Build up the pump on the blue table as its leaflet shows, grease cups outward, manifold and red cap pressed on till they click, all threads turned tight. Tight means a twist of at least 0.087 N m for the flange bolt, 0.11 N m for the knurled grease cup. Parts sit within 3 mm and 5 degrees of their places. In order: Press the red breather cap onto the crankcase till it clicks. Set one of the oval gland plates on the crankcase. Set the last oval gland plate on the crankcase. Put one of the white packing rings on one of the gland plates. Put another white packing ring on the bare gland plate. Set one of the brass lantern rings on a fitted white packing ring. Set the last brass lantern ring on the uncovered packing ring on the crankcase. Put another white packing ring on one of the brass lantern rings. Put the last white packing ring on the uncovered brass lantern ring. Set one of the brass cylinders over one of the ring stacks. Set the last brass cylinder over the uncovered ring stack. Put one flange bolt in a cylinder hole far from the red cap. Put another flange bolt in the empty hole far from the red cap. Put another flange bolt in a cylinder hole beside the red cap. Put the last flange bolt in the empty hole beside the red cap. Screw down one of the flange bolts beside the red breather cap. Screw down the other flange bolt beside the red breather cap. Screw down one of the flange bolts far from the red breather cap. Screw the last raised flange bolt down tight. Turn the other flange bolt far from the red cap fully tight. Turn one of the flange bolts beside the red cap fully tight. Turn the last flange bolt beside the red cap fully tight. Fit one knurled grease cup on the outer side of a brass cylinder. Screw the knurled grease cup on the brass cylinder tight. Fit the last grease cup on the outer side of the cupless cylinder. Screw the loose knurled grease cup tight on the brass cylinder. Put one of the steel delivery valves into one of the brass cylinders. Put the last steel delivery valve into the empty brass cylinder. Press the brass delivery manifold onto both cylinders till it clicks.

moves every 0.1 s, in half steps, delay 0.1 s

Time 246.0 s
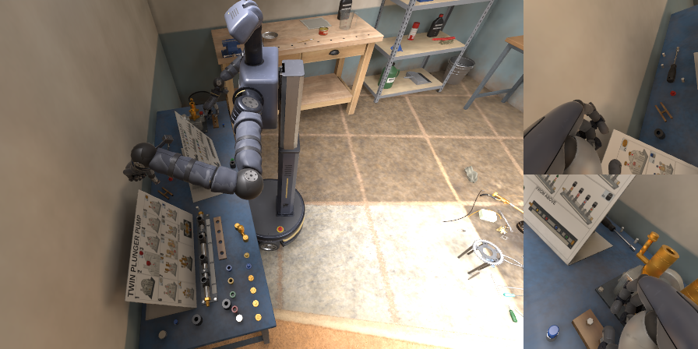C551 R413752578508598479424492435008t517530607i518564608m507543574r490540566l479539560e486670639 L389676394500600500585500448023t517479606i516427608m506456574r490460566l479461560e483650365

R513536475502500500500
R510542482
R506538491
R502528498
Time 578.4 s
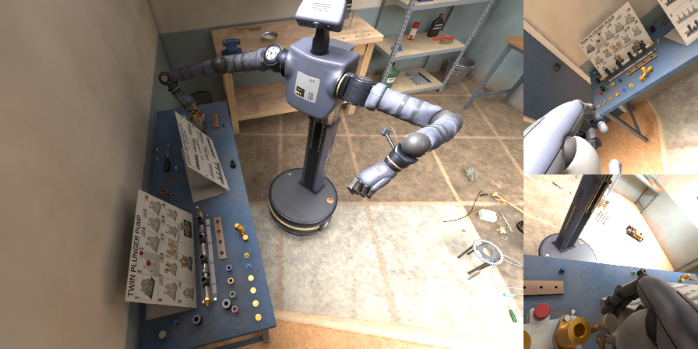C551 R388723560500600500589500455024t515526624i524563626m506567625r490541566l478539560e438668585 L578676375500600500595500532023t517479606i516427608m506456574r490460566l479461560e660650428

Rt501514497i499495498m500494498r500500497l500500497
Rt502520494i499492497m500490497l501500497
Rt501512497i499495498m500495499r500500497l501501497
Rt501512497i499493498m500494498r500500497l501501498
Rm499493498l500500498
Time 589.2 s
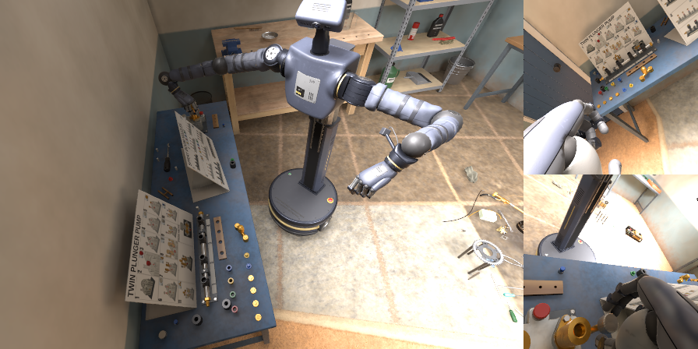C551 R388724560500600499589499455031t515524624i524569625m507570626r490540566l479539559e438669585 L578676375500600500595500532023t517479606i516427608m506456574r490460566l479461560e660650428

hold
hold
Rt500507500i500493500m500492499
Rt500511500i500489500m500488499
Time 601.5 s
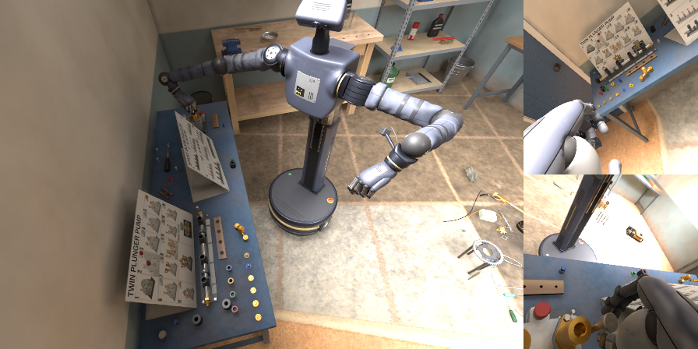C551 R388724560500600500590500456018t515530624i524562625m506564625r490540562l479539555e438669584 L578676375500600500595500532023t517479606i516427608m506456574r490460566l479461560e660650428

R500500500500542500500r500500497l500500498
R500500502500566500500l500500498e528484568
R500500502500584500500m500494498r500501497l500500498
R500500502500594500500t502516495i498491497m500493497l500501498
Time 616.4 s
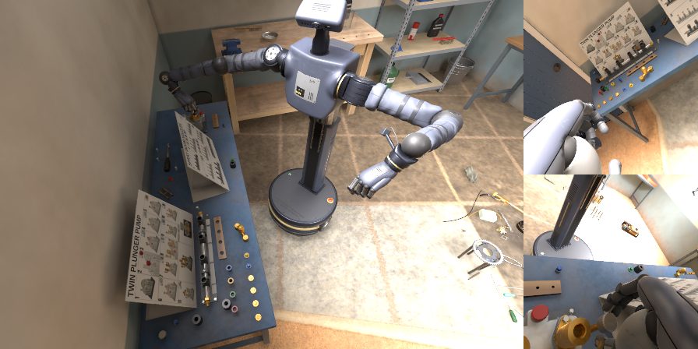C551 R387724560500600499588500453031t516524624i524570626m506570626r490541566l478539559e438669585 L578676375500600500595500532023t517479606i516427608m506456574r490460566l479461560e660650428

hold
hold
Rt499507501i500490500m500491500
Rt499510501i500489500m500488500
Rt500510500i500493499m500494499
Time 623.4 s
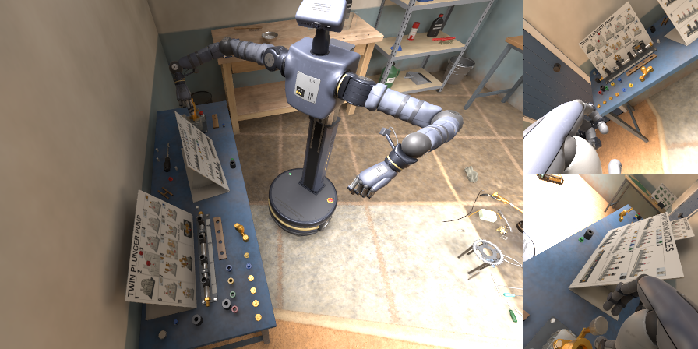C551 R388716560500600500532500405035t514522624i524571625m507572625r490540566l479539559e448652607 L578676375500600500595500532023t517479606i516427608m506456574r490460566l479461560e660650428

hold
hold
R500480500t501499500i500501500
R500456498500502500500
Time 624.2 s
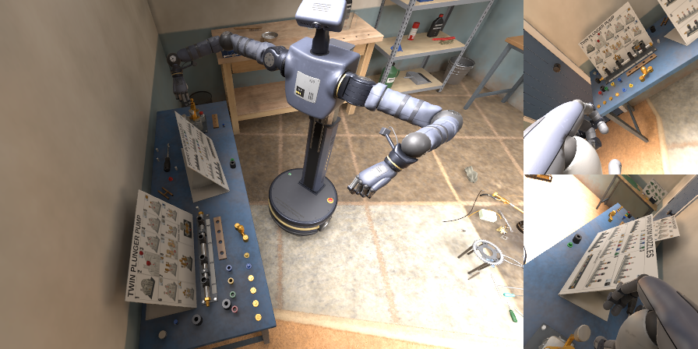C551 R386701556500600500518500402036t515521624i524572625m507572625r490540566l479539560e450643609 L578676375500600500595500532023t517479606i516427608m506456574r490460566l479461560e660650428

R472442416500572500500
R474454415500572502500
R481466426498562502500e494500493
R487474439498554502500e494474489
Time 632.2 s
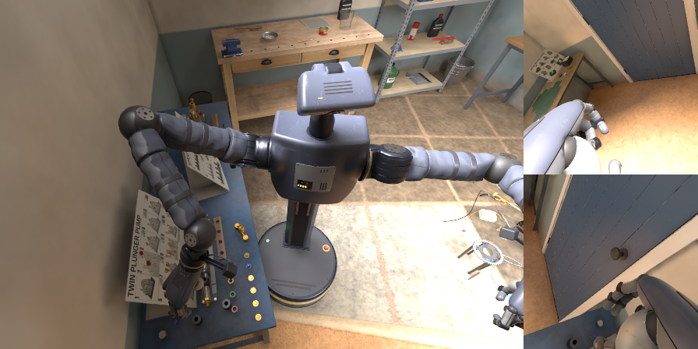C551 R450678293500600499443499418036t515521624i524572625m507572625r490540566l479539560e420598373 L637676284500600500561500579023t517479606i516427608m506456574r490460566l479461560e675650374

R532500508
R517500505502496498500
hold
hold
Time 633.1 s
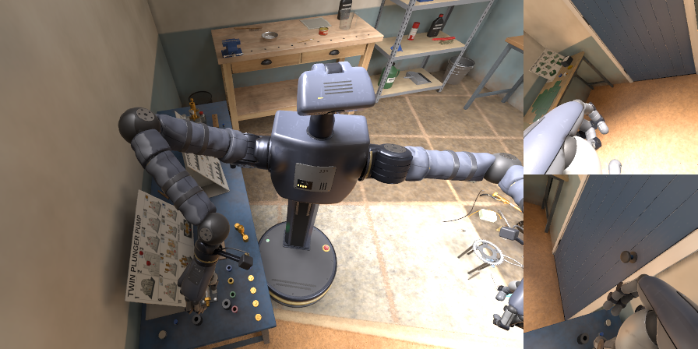C551 R456678294500600500446500416036t515521624i524572625m507572625r490540566l479539560e420598372 L637676284500600500561500579023t517479606i516427608m506456574r490460566l479461560e675650374

R481496506496500503500
R474494512496500503500
R467492517495498505500
R459492521493498507500
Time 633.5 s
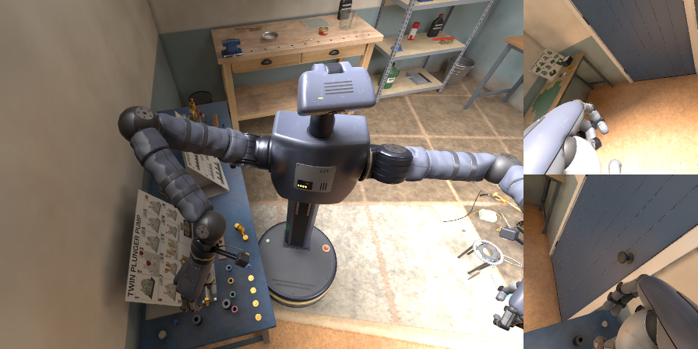C551 R452677296498600498447497415036t515521624i524572625m507572625r490540566l479539560e417599378 L637676284500600500561500579023t517479606i516427608m506456574r490460566l479461560e675650374

R456494523493498507500e465532548
R456496525493496507500e462542553
R457498527491496508500
R459500531491496508500
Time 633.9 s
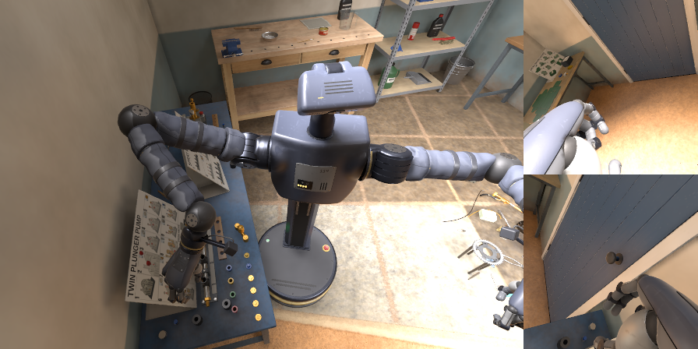C551 R442676301493599492449490415036t515521624i524572625m507572625r490540566l479539560e410608389 L637676284500600500561500579023t517479606i516427608m506456574r490460566l479461560e675650374

R464502532489496506500
R467504529489496504500
R471506526488498502500
R472510522490504500500
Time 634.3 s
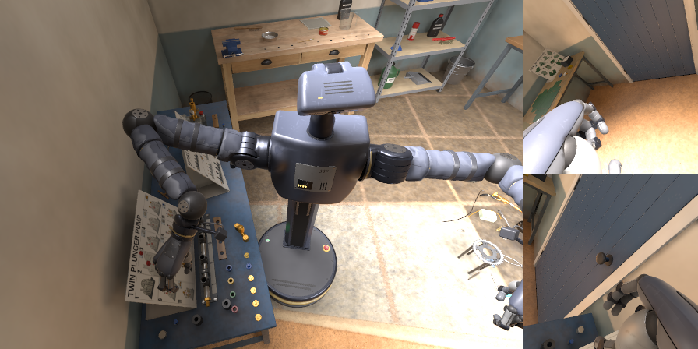C551 R435676307490598484452481414036t515521624i524572625m507572625r490540566l479539560e402624402 L637676284500600500561500579023t517479606i516427608m506456574r490460566l479461560e675650374

R475512515493510495500
R475514509496514493500e489590515
R480518504500516488500
R485522499501516485500e496576493
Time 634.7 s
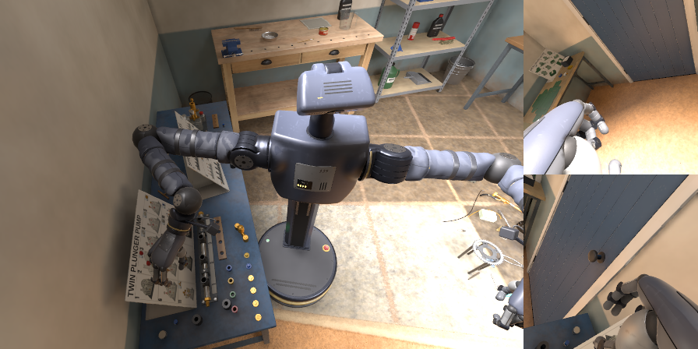C551 R429679309492598479445479419036t515521624i524572625m507572625r490540566l479539560e400644406 L637676284500600500561500579023t517479606i516427608m506456574r490460566l479461560e675650374

R495522495505514485500e499574478
R506520489507512484500e501570465
R517518482507508486500e503562456
R528516478508504488500e507554445
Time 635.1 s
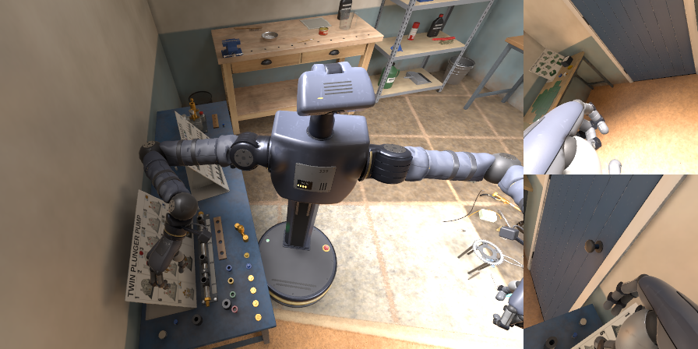C551 R429684308502599483435488424036t515521624i524572625m507572625r490540566l479539560e400658399 L637676284500600500561500579023t517479606i516427608m506456574r490460566l479461560e675650374

R536510474509500492500e509546437
R541504473509496494500e513538432
R545500472507494496500e514526432
R546494474508492498500e514516432
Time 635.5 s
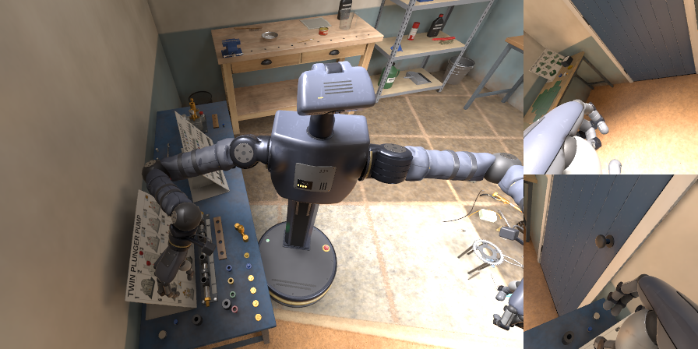C551 R438685303508599489436497423036t515521624i524572625m507572625r490540566l479539560e403666385 L637676284500600500561500579023t517479606i516427608m506456574r490460566l479461560e675650374

R546490474508492500500e514504432
R544486477507492503500e519502433
R541484479505492505500e520498439
R538484484506492507500e517490445
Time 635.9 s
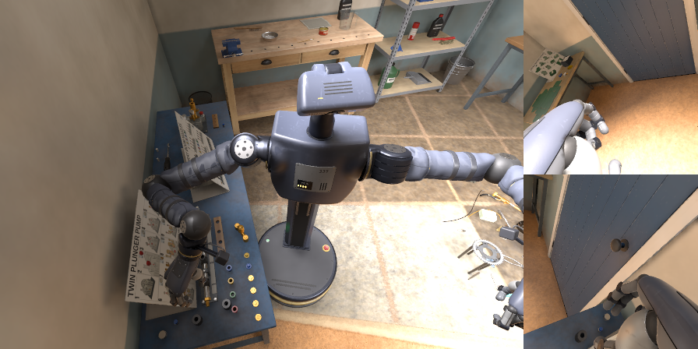C551 R447683298508600495440501420036t515521624i524572625m507572625r490540566l479539560e406667371 L637676284500600500561500579023t517479606i516427608m506456574r490460566l479461560e675650374

R534484485506492507500e515484452
R528484488504494507500e514484458
R523486491503494505500e510486469
R517488494503496504500e509490476
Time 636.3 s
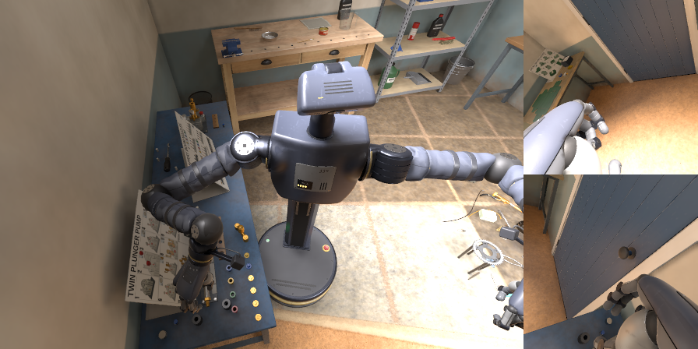C551 R454680295502600499445500417036t515521624i524572625m507572625r490540566l479539560e409664362 L637676284500600500561500579023t517479606i516427608m506456574r490460566l479461560e675650374

R511492496501498504500e505494485
R506496499
R502498500
hold
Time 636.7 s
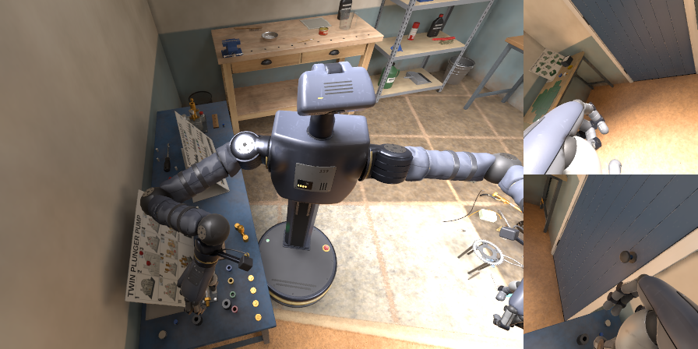C551 R456678294500600500446500416036t515521624i524572625m507572625r490540566l479539560e410663360 L637676284500600500561500579023t517479606i516427608m506456574r490460566l479461560e675650374

hold
R487516497500506500500e492494512
R472534492500516500500e486492521
R452558487500528500500e490504522
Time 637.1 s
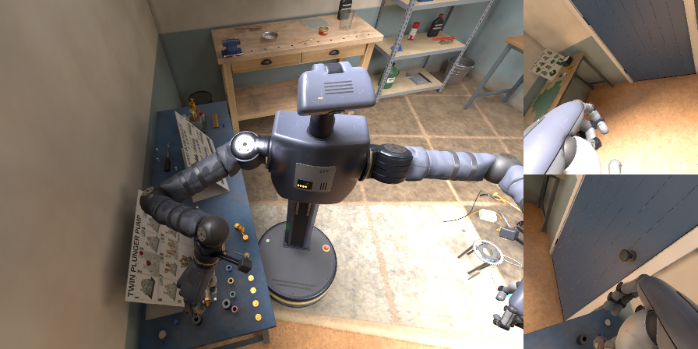C551 R453682293500600500441500419036t515521624i524572625m507572625r490540566l479539560e409662362 L637676284500600500561500579023t517479606i516427608m506456574r490460566l479461560e675650374

R438576484500536500500e493518524
R427590480500542500500
R422596479500546500500
R422598479500548500500
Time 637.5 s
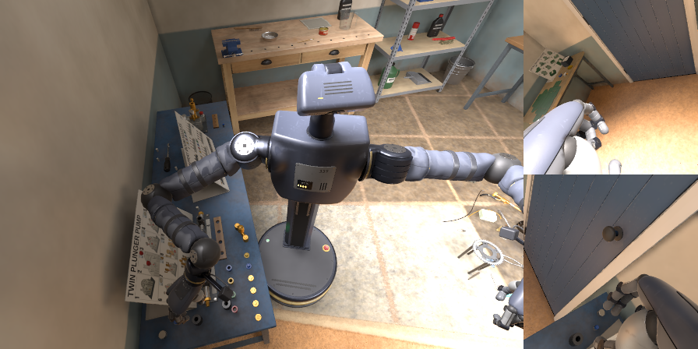C551 R438700289500600500420500440036t515521624i524572625m507572625r490540566l479539560e408667366 L637676284500600500561500579023t517479606i516427608m506456574r490460566l479461560e675650374

R420598480500548500500
R422598477500548500500
R422598477500548502500e518530486
R424598479498544502500e521528481
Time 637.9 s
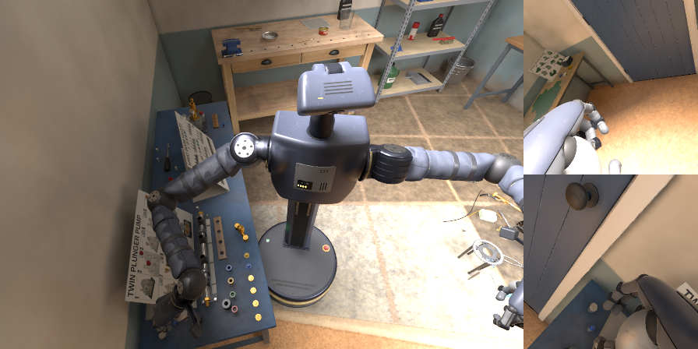C551 R422721285501600501404501471036t515521624i524572625m507572625r490540566l479539560e411674365 L637676284500600500561500579023t517479606i516427608m506456574r490460566l479461560e675650374

R430594480498542502500
R443586483500536500500
R456576487498528500500
R472566492498518500500
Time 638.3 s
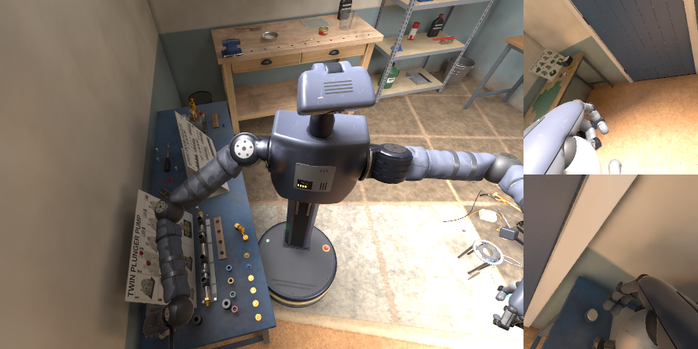C551 R409739281501600500400501497036t515521624i524572625m507572625r490540566l479539560e416681360 L637676284500600500561500579023t517479606i516427608m506456574r490460566l479461560e675650374

R487558497
R496542499
R500530500
R500514500
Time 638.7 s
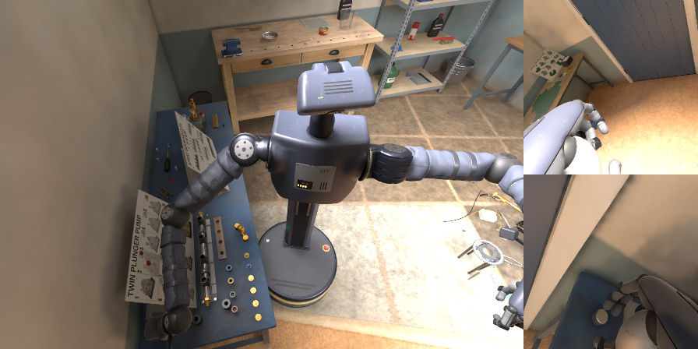C551 R407749281500600500400500500036t515521624i524572625m507572625r490540566l479539560e419684359 L637676284500600500561500579023t517479606i516427608m506456574r490460566l479461560e675650374

R502506500500502500500
hold
hold
R484508503
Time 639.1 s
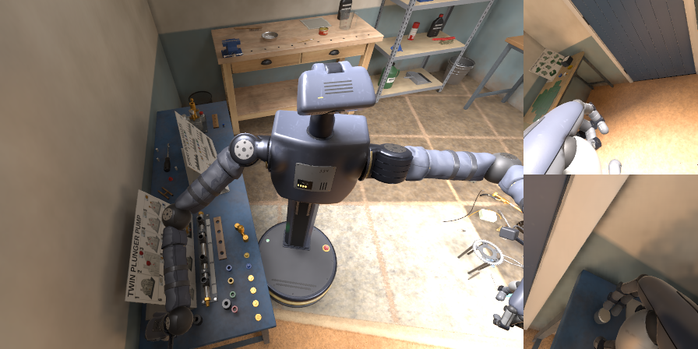C551 R407750281500600500400500501036t515521624i524572625m507572625r490540566l479539560e420685359 L637676284500600500561500579023t517479606i516427608m506456574r490460566l479461560e675650374

R469520508
R469532510500500502500
R479538506
R490536502
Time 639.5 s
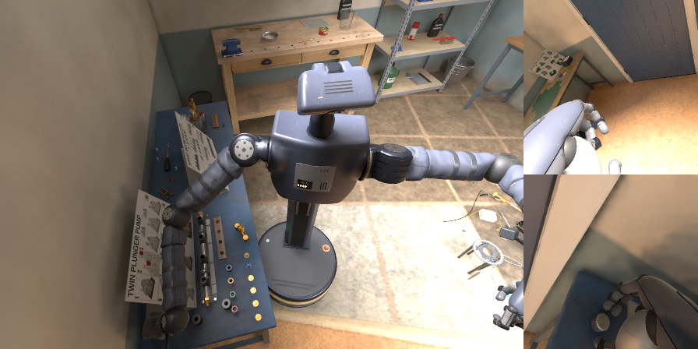C551 R401756282500600500400500501036t515521624i524572625m507572625r490540566l479539560e420686360 L637676284500600500561500579023t517479606i516427608m506456574r490460566l479461560e675650374

R496526501
R500514502
hold
R500500500
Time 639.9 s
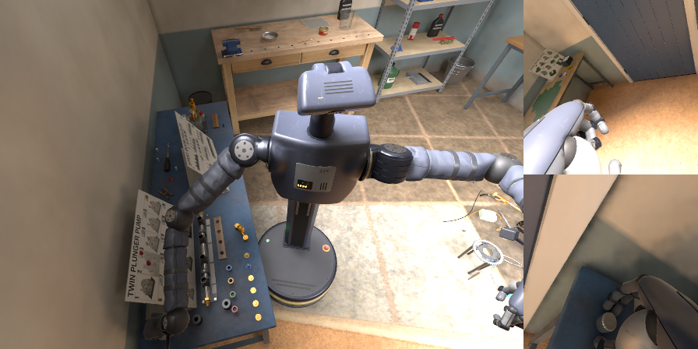C551 R401760282500600500400500501036t515521624i524572625m507572625r490540566l479539560e421688360 L637676284500600500561500579023t517479606i516427608m506456574r490460566l479461560e675650374

hold
Rt500504500i500496500m500496500
Rt500511500i500489500m500488500
Rt500511500i500489500m500489500
Rt500502500i500499500m500499499
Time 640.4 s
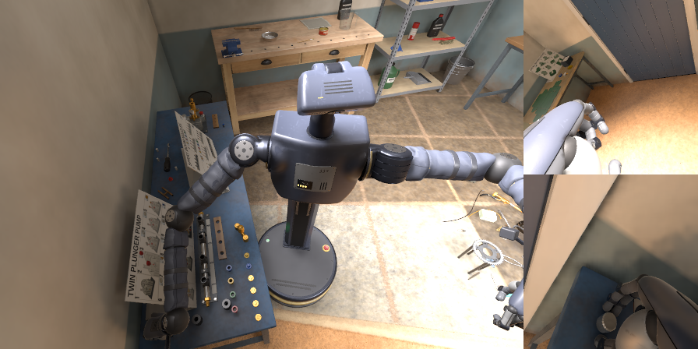C551 R401760282500600500400500501023t515527624i524565625m507565626r490540566l479539560e421688359 L637676284500600500561500579023t517479606i516427608m506456574r490460566l479461560e675650374

Rt500507498i499499499m499498498r500500498l500501498
Rt501514496i499496498m499494497r500500497l501500497
Rt501515495i499493498m500492497l501501497
Rt501512497r500500497l501501497
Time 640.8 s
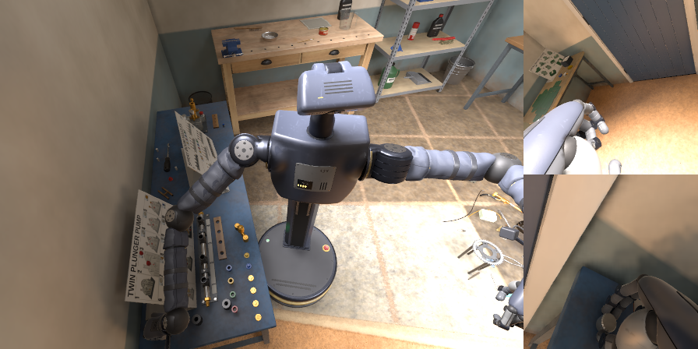C551 R401760282500600500400500501019t516530624i523564625m506564625r490540564l479539557e421688359 L637676284500600500561500579023t517479606i516427608m506456574r490460566l479461560e675650374

Rt500508498i499495499m500494498r500500497
Rl500500498
Rt500509498r500500497l500500498
R500496500l500500498
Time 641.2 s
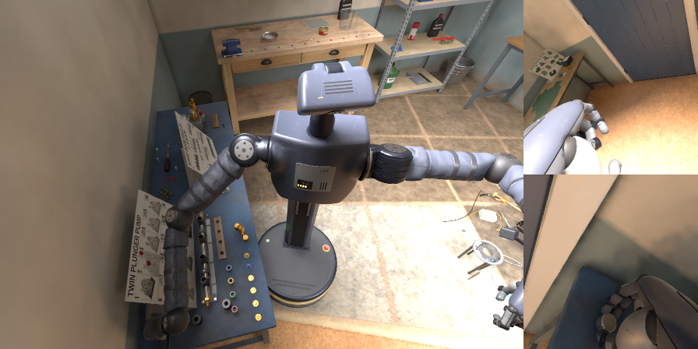C551 R401760282500600500400500501019t515530624i523564625m506564625r490540561l479540555e421688359 L637676284500600500561500579023t517479606i516427608m506456574r490460566l479461560e675650374

R500482500
R500466500r500501498l500501498
R498464500
R500470500
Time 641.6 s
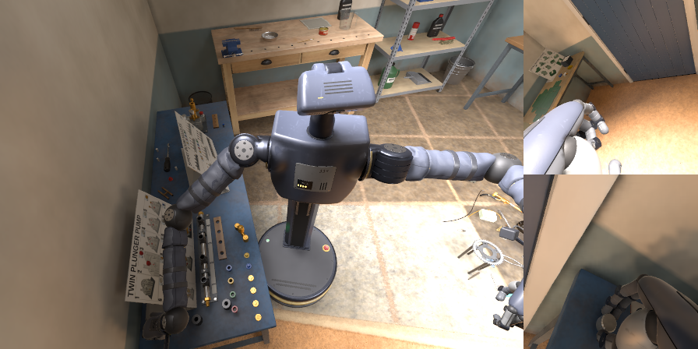C551 R401755282499600500400499501019t515530624i523563625m506564625r490540558l478541552e419686360 L637676284500600500561500579023t517479606i516427608m506456574r490460566l479461560e675650374

R500482500t500510497r500501499l500501499
hold
hold
R500500500r499501499
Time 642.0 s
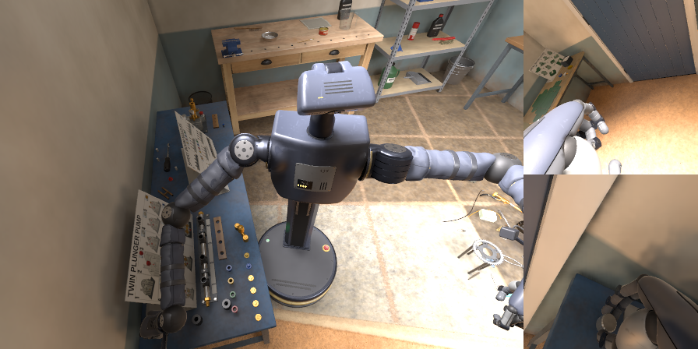C551 R401752282500600500400500501019t515530624i523564625m506564625r490541557l478542551e419685361 L637676284500600500561500579023t517479606i516427608m506456574r490460566l479461560e675650374

R502498500
R514490489
R528478478500498500500
R549456471500494500500
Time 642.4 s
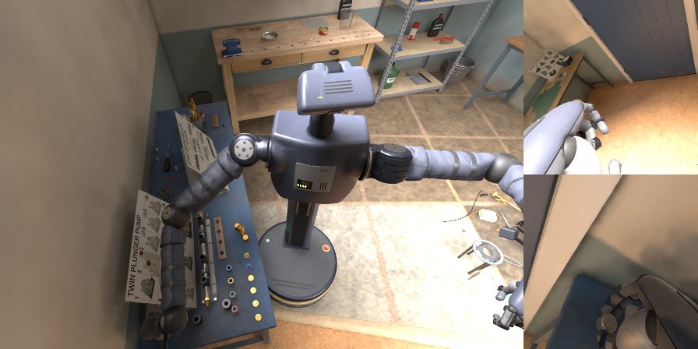C551 R404750280500600500400500501019t515530624i523564625m506564625r490542556l478542551e420685359 L637676284500600500561500579023t517479606i516427608m506456574r490460566l479461560e675650374

R568438474500488500500
R579420486500480500500
R582412503500472500500t500511497i500495498m500494498r500501500e480472504
R583408516500466500500t500513496i499494498m500493498
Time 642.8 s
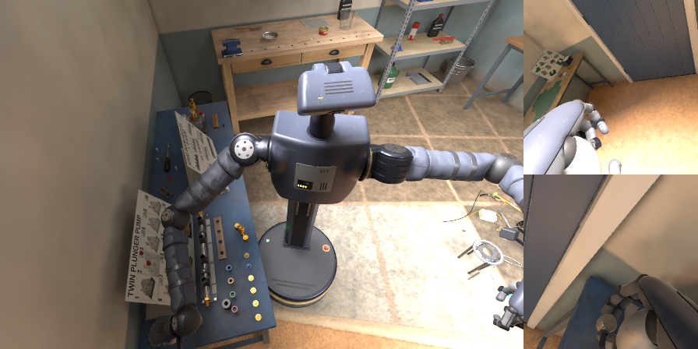C551 R420734277499600500401499487019t515530624i523563625m506564625r490542556l478542551e419681357 L637676284500600500561500579023t517479606i516427608m506456574r490460566l479461560e675650374

R583410524502462500500t501515496i499493498
R578414539502450498500m500492497
R567422558502438498500i499493498m500491497
R554434573502432500500i499492498
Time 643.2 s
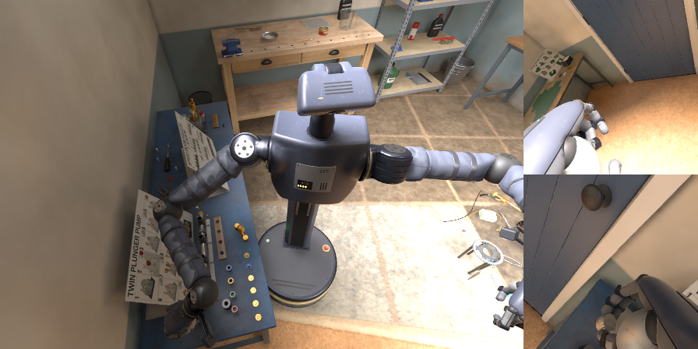C551 R436716285499600499412499453018t515530624i524563625m506564625r490543556l478542551e412675363 L637676284500600500561500579023t517479606i516427608m506456574r490460566l479461560e675650374

R541448579502428500500
R535456581502428498500e452442594
R530460577502432498500e459436596
R528466568502440498500e468438590
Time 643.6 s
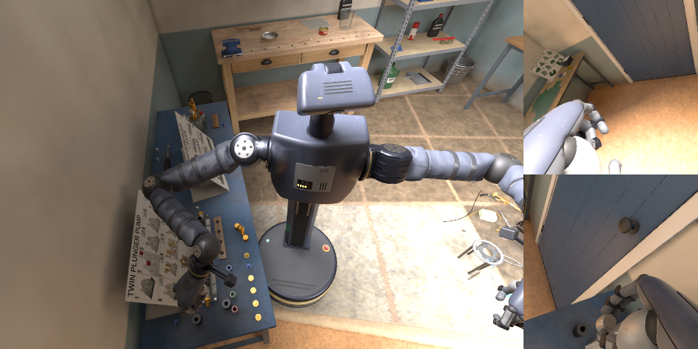C551 R444706301499600500446499416018t515530624i524563625m507563625r490543556l478542551e403664382 L637676284500600500561500579023t517479606i516427608m506456574r490460566l479461560e675650374

R525470560502446500500
R520474549500456500500
R516480540500464498500
R510486529502474498500t501513496i499495498m499493497
